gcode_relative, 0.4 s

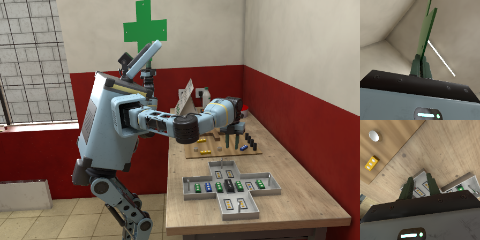R 461 -469 101, -1 0 -100, 64 -77 0, 34. L 345 343 477, 7 4 100, -87 -49 8, 4. Base. Camera -249 -1416 635, 40 86 -32, 90 -43 -5

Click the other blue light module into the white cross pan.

T1 G91 G1 X81.0 Y48.8 Z-1.1 A-0.1 B0.1 C-9.8 S33.6
T2 G91 G1 X0.0 Y0.0 Z0.0 A0.0 B0.0 C0.0 S0.4
